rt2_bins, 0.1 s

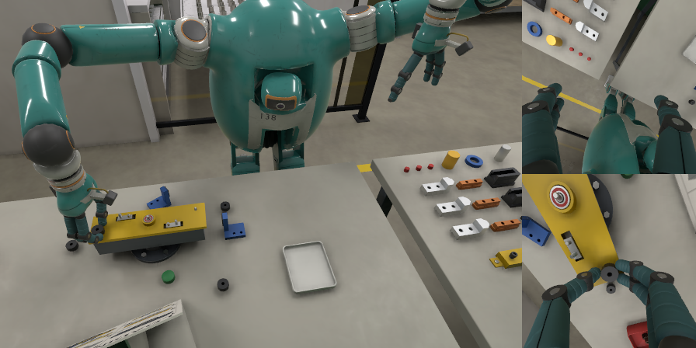R 433 -484 953, 0 1 -100, 94 -33 -1, 20, tips 0 -20 146, 12 17 146, -12 18 147. L 300 270 1152, 1 0 -100, 42 -91 1, 126, tips 0 75 145, 12 -74 147, -12 -74 147. Base. Camera 918 -227 1548, -70 15 -70, 19 98 2

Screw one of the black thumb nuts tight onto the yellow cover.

0 128 128 128 127 128 102 255 128 133 125 128 123 126 128 123 126 128 128 128 128 128 128 0 128 128 128 128 128 128 128 128 128 128 128 128
